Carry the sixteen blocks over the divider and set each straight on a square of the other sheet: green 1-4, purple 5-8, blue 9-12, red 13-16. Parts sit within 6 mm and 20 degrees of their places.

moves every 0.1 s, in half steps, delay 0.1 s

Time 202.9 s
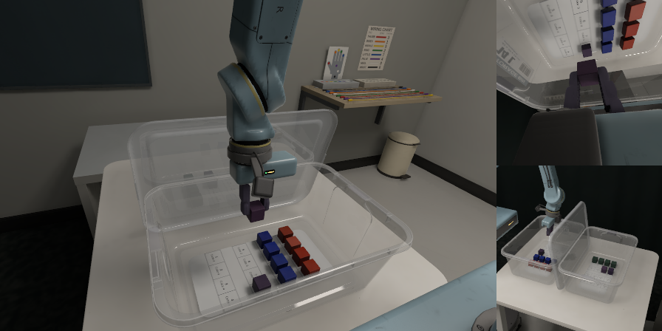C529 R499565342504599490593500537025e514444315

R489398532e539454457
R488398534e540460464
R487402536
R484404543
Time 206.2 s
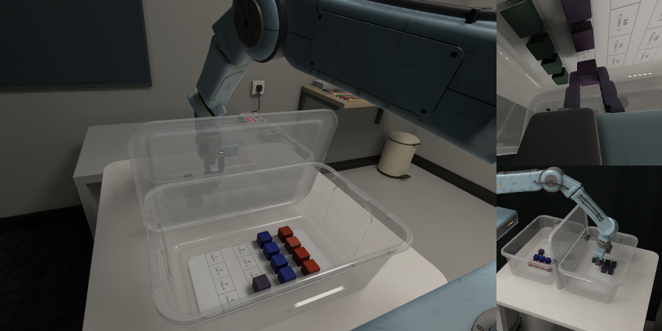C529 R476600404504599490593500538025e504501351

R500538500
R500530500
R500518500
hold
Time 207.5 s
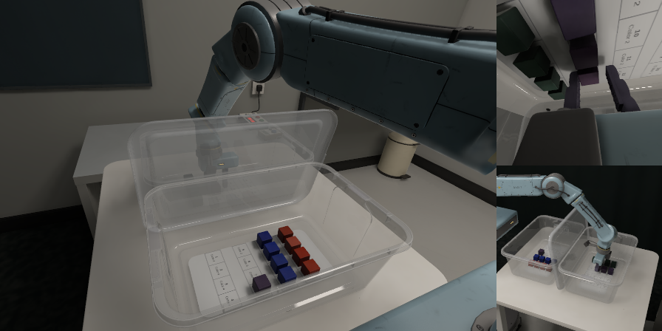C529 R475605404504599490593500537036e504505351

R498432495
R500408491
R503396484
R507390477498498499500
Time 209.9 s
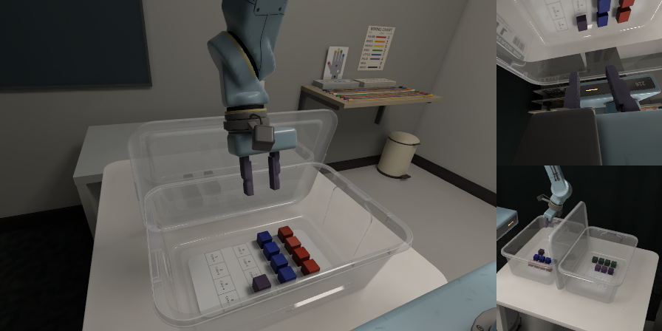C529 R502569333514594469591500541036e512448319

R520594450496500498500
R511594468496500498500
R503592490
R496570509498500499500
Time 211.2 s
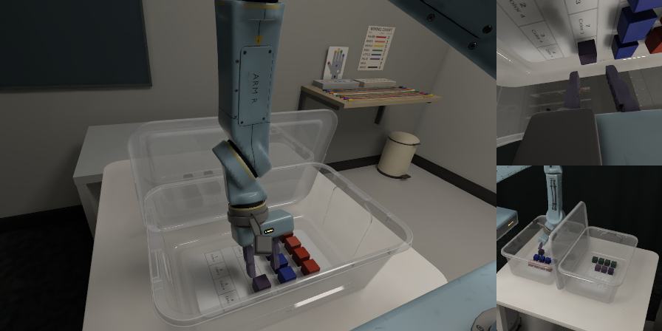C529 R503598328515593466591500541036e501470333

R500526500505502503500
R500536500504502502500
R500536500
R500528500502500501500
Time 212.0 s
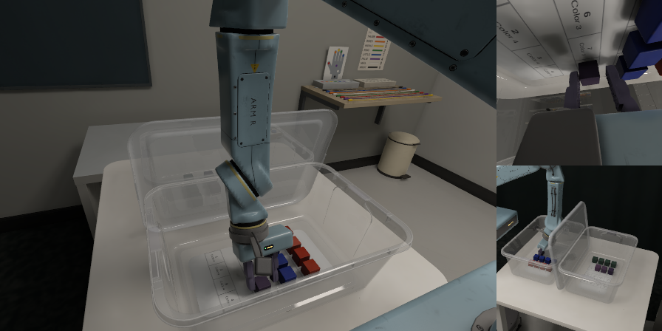C529 R504607329514594469592500540036e500478337

hold
R500500500500500500464
hold
hold
hold
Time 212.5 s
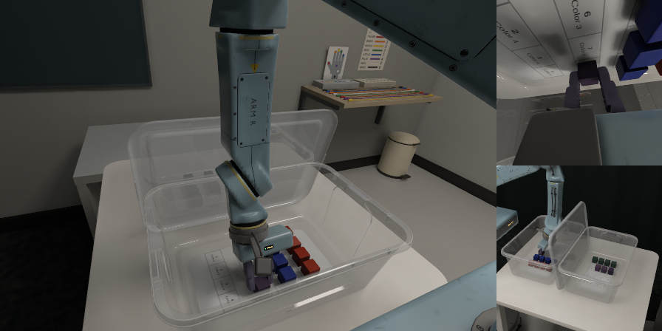C529 R504607329514594469592500540025e500478337

hold
hold
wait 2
R500490500
R500476500e499478484
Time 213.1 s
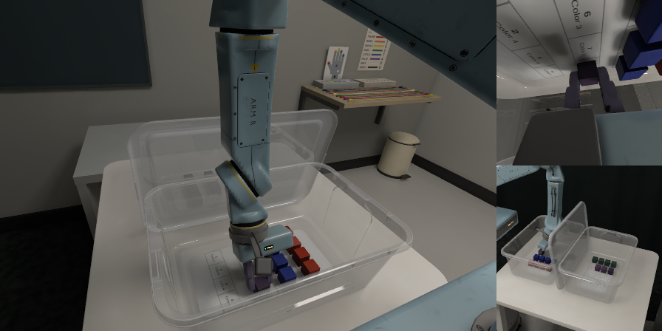C529 R504607329514594469592500540025e500477337

R500462500
R500452500
R502432496
R503412495
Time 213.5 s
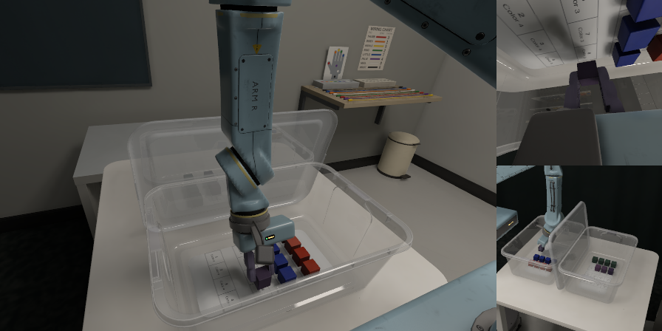C529 R504595328514594469592500540025e502467331

R501398498
R498394508
R493396523
R486400538
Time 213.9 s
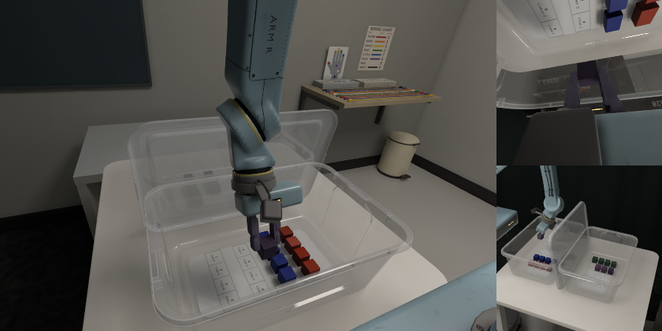C529 R504573330513594469592500540025e510449319

R482406547
R480408550
R480408555
R479410557
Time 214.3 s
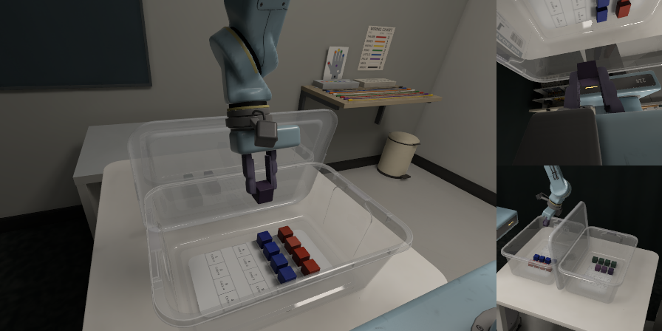C529 R500555339514594469592500540025e518440313

R477410562
R476416564497502501500
R471422573
R469432578
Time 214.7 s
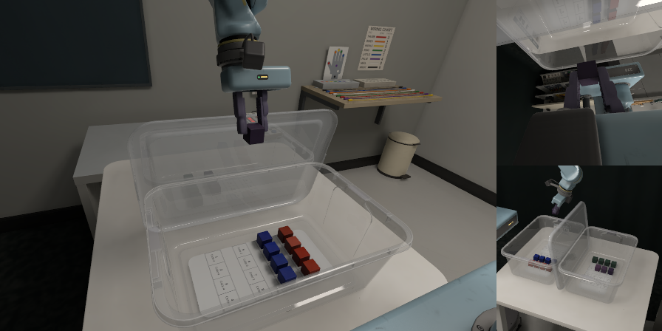C529 R495534354513594468592500539025e522438314

R464454587
R463482595500502500500
R464524592
R469556583
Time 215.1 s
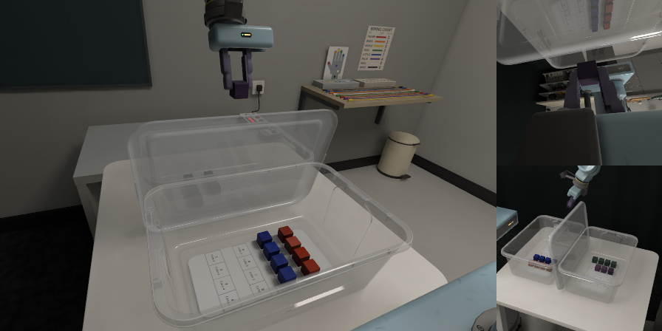C529 R488528371513594468592500538025e518448325

R474582567e462580560
R481596553e465578550
R484604543
R485606540502502501500
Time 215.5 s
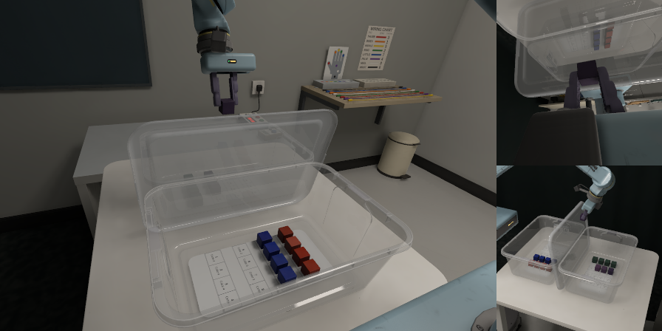C529 R482548386513594468592500539025e510465337

R490606535
R489610532
R489608532
R491610529
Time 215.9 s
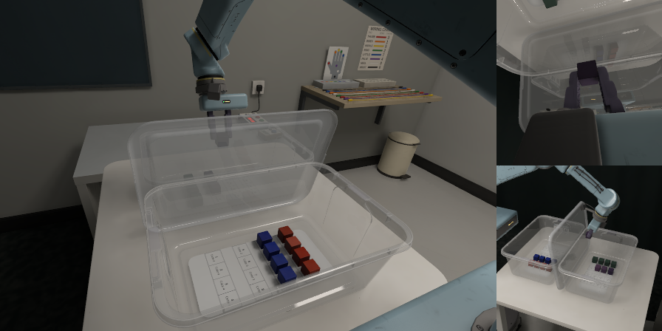C529 R480567392513594468592500538025e507483346

R492606525
R494600517
R496582509
R498562504
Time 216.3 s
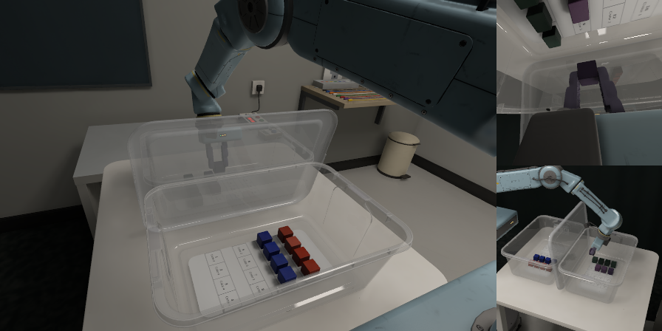C529 R479591397513594468592500538025e505501351

R499538502
R502520501
R500508500
R500504500
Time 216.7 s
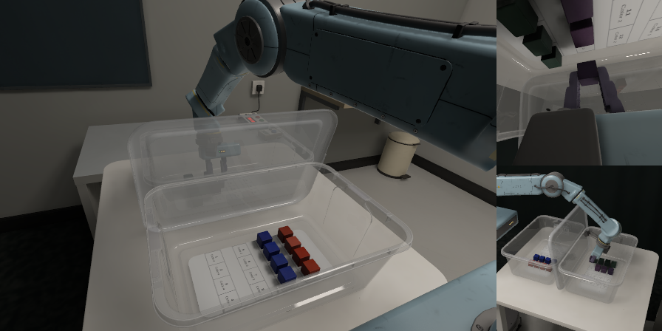C529 R479596397513594468593500538025e505505352

hold
hold
hold
R500514500
R500530500500502500500
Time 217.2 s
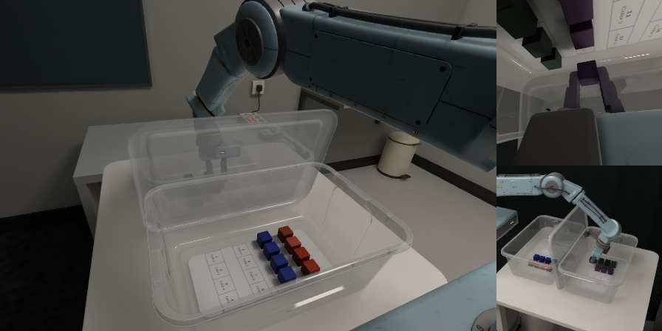C529 R478597397513594468593500538025e505507352

R501540498
R501538498
R500528500500500500500
R499516502
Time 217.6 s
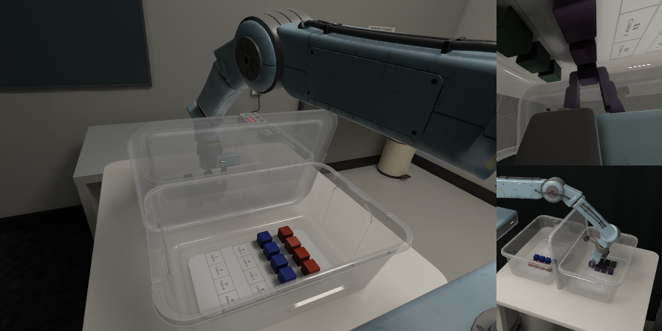C529 R479605397513594468593500537025e505513353

R500510500
R500504500500500500511
R500502500
hold
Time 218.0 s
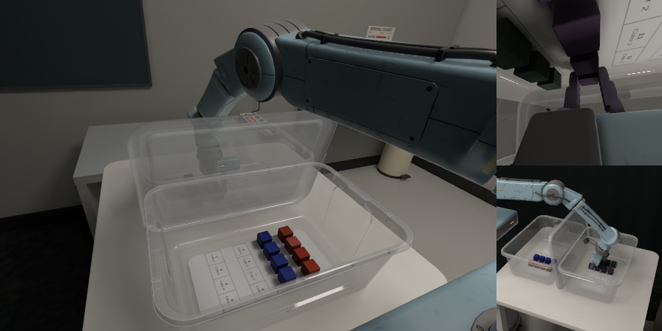C529 R479606397513594468593500537028e505514353

hold
hold
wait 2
R498488499
R496474498
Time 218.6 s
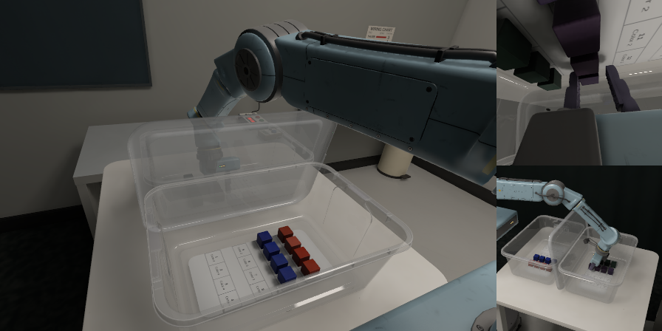C529 R479606397513594468593500537036e505514353

R496452498
R501432498
R505410494
R509396491502500501500
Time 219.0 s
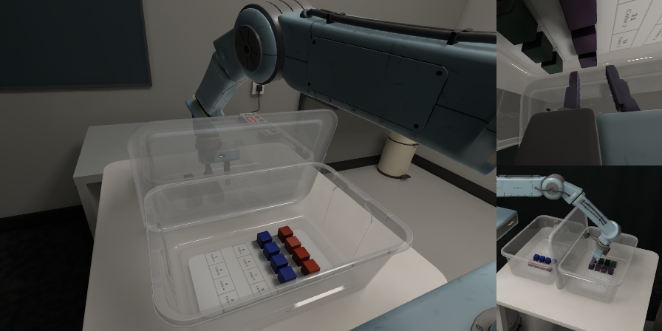C529 R478594396512594468593500537036e505501351

R512390488504500502500
R516390485506500501500
R517392479508500502500e510396456
R519392474509500504500
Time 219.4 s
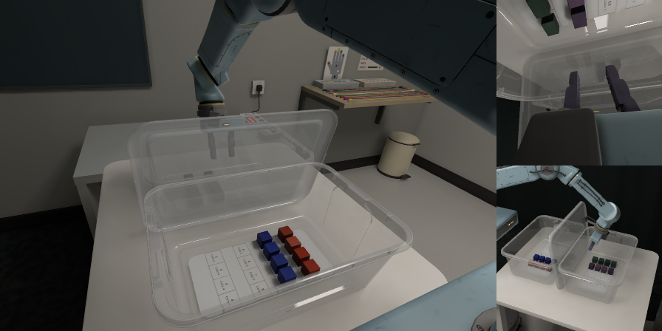C529 R481571393511595472593500537036e508477344

R523396467509500504500
R525398461512500503500
R527406453512500503500
R531408446513500504500
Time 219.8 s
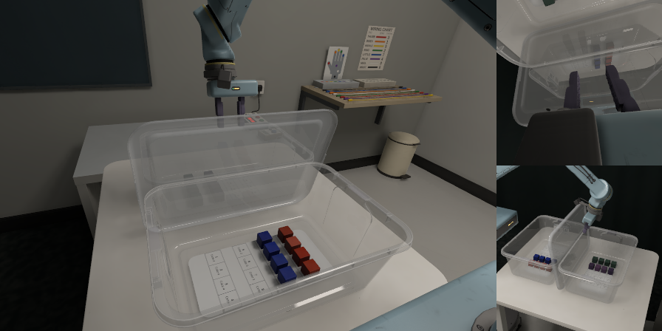C529 R486548386508598480593500537036e515455331

R536418440515502505500
R538432430517502506500
R544466419519500507500
R548502414521500508500
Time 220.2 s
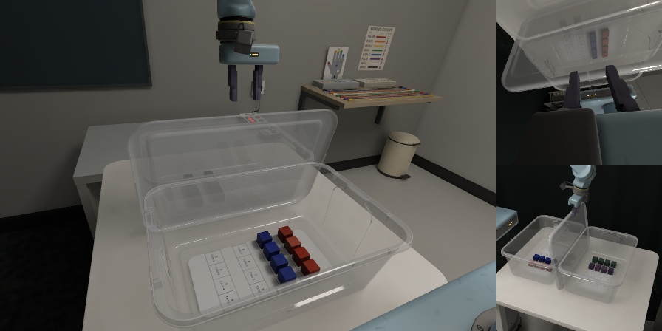C529 R494532372503600492593500536036e525436312

R541546429519502507500
R532580449517502506500
R521600470515500505500
R517606484513500504500
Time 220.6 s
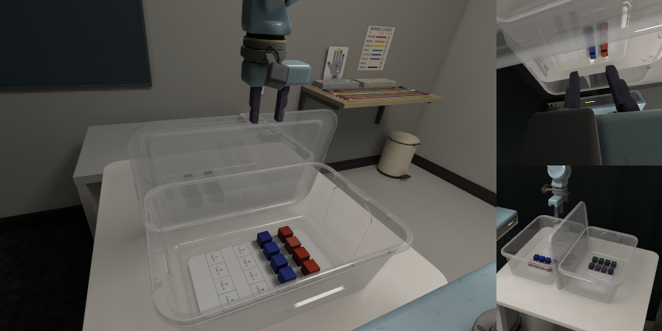C529 R502545358498600506594500535036e527433308

R515612492512500503500
R511610496508500502500
R511612496508502502500
R510610498505502503500
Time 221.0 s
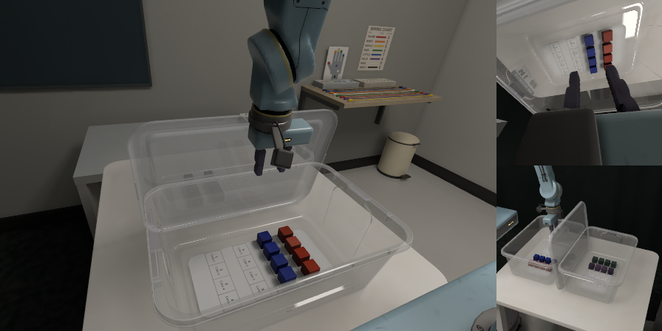C529 R505572356495599514594499535036e520445323

R510606498504500502500
R506598501
R502580501
R502558501
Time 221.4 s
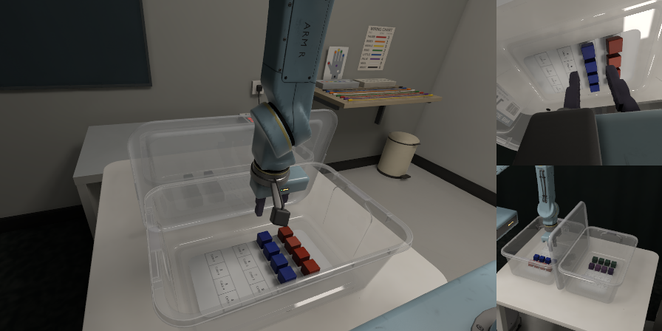C529 R507593356495599516594500535036e516461338

R501536498
R500520500
hold
R500502500
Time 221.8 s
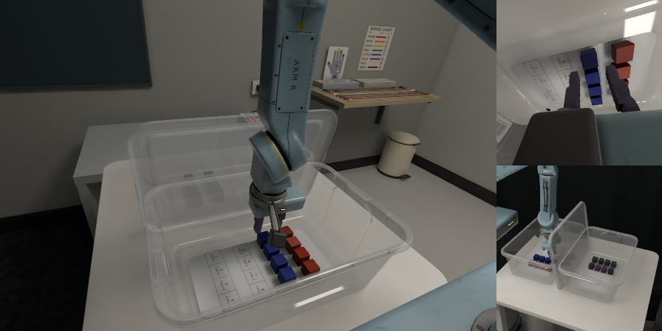C529 R507598356494599516594500535036e514466342

hold
hold
hold
R500514500502498501500
R500526500501494503500
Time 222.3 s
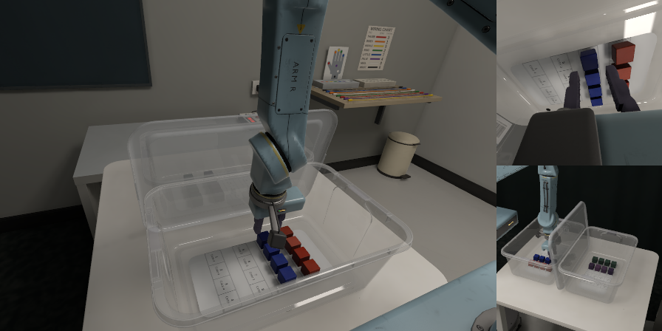C529 R507599356494598516594500535036e514468342

R500534500
R503534499500498500500
R503528499
R504518502
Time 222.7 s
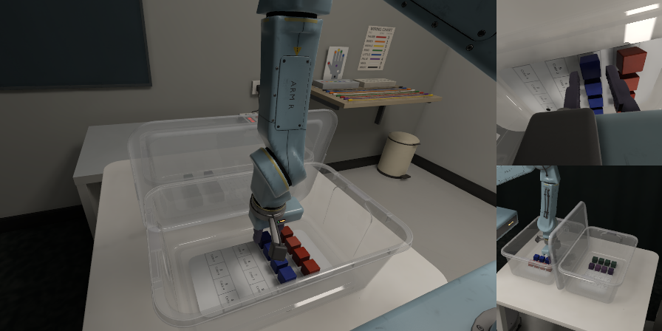C529 R507606355493598516593500538036e514474347

hold
R502502501
R500500500
hold
R500500500500500500464
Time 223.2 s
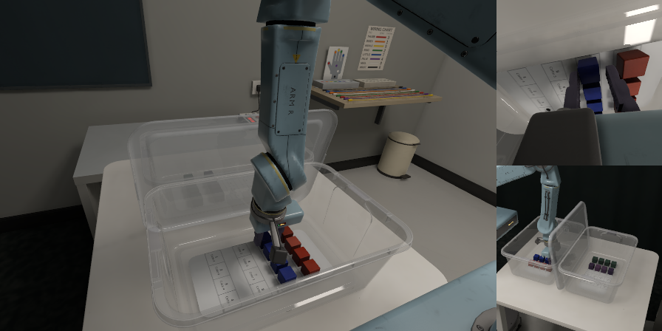C529 R508607356493598516593500538036e514475347

hold
hold
hold
hold
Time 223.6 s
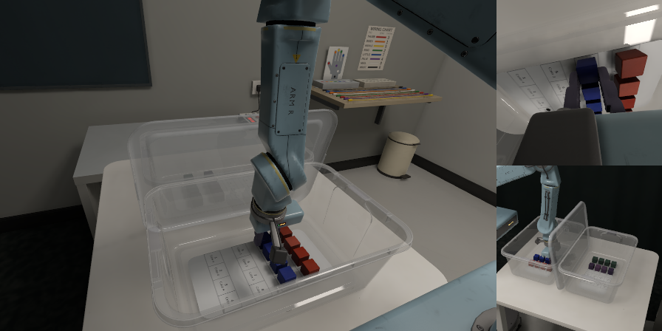C529 R508607356493598516593500538025e514475347

hold
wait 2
R500490500
R500478500
R500464500
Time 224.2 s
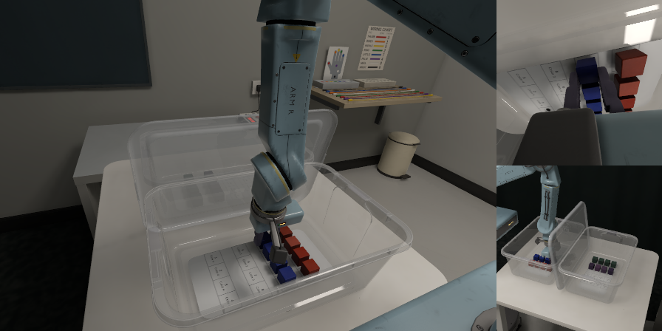C529 R508605356493598516593500537025e515473346

R500452500
R500430500
R500412500
R501396498
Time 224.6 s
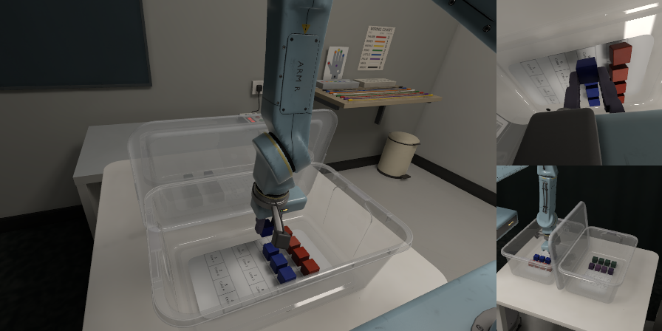C529 R508593356493598516593500537025e518459338

R501390498
R502390501
R501386503
R501388503
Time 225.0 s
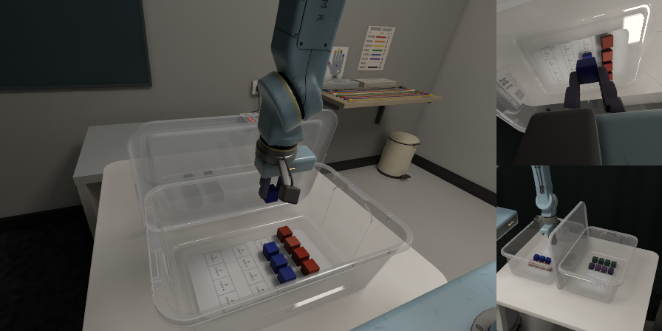C529 R508569355493598516593500537025e525440320

R498386504
R497390507
R494390517
R488398534
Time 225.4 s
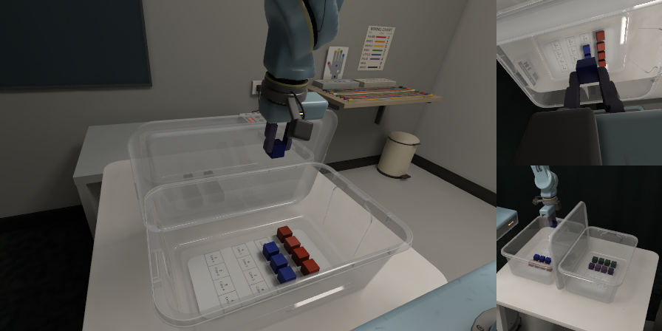C529 R508541357493598516593500537025e534428303

R480410555e512490479
R471442577
R463476595
R460512601
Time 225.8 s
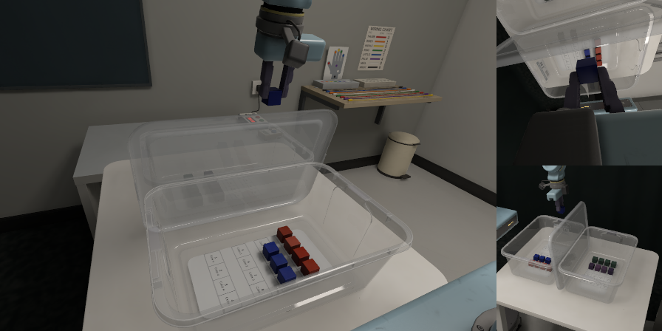C529 R503528369493598516593500537025e533429304

R461538599
R463556595
R466566588
R470572581
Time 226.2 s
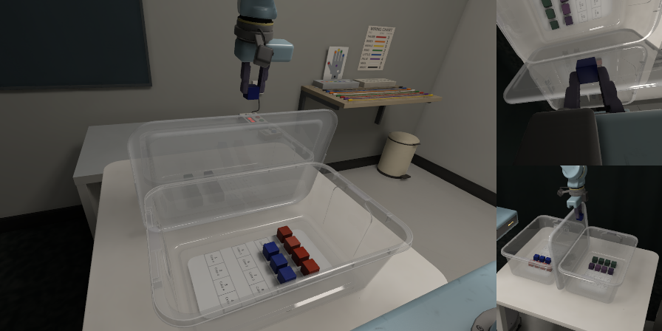C529 R494538393494599516593500537025e522443322

R471578579
R471584573
R474590567
R478594560
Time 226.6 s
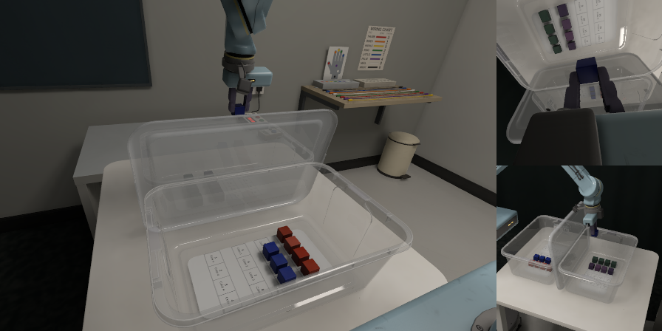C529 R488555408494599516593500537025e516460337

R479600557500500500500
R481602549
R484604543
R486602538
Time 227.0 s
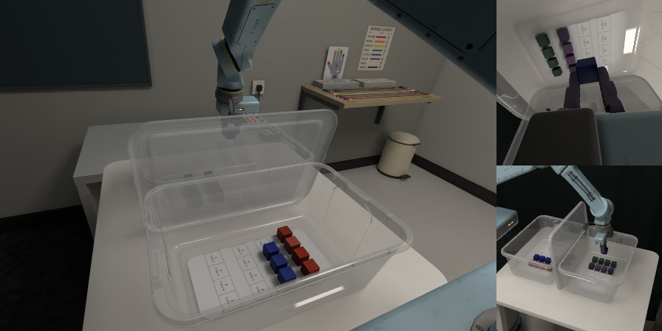C529 R484574418494599515593500538025e512481349

R490594531
R494580517
R497560507
R499540502
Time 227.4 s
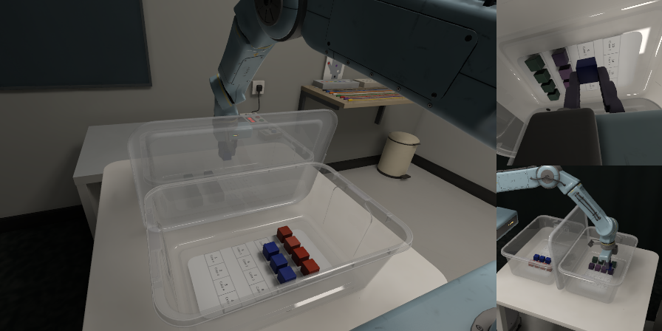C529 R482593424494599515593500538025e511497354

R500522500
R500510500
hold
hold
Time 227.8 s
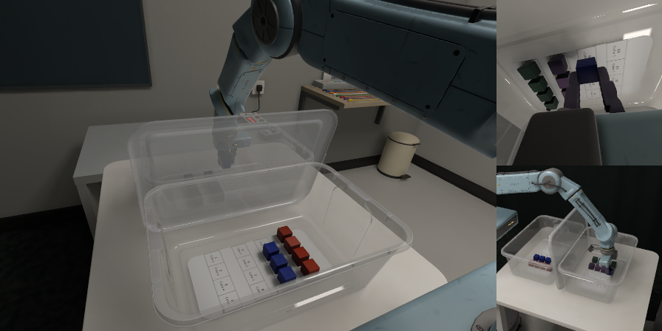C529 R482597424494599516593500538025e510499355

hold
hold
R502514501
R504528502
R502536501
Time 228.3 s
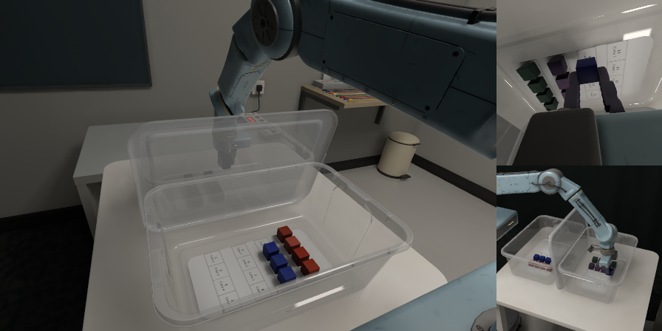C529 R482599424494599516593500538025e510502355

R500536500
R501530498
R500518500
R500508500
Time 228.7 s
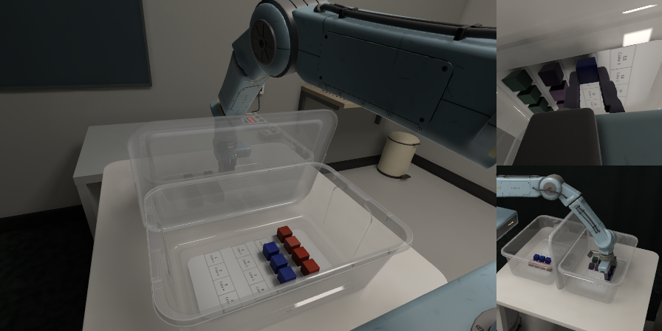C529 R483606424494599516593500538025e510506356

R500504500500500500511
hold
hold
hold
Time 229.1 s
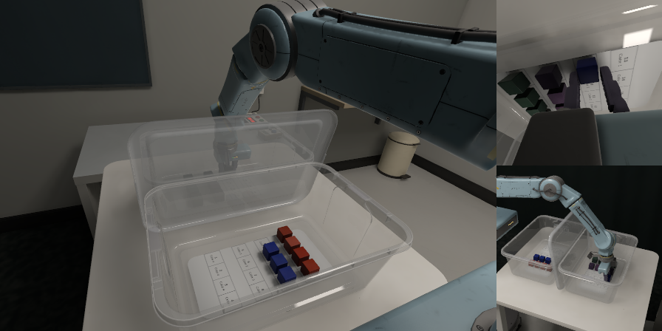C529 R483607424494599516593500538036e510507356

hold
hold
R498488499
R496474498
R497452496
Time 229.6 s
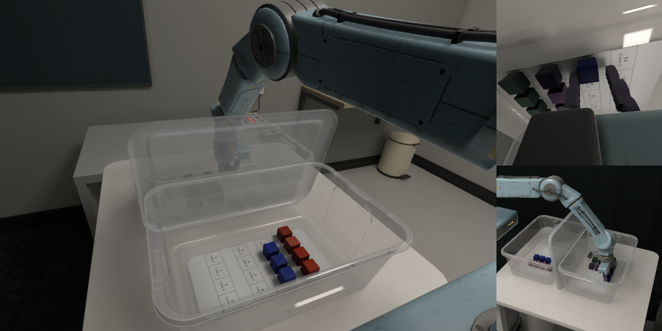C529 R482604424494599516593500538036e510505356

R501434494
R505410485
R509396473e499402466
R512394466
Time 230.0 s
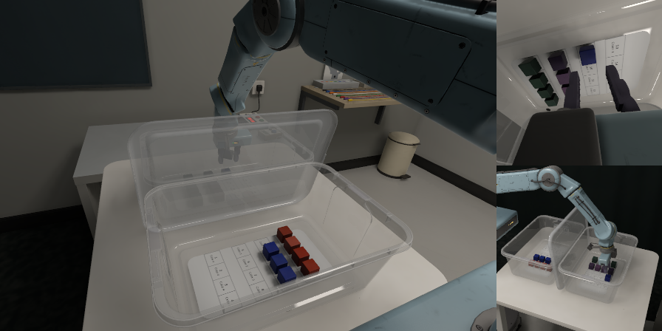C529 R483586421494598516593500537036e511488351

R512396461
R516394459498500499500
R518398453496500498500
R519402447
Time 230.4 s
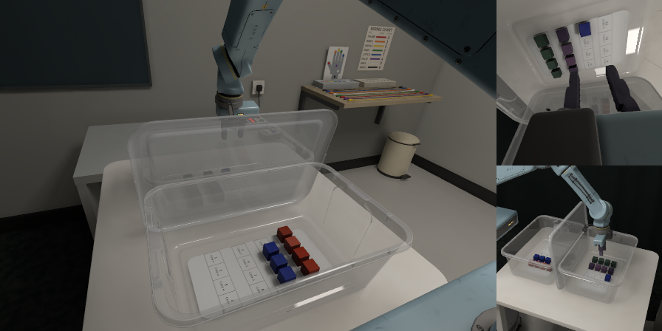C529 R486563412494599515593500537036e514467341

R522408442496498498500
R524412432495498497500
R529420425495500497500
R531426417
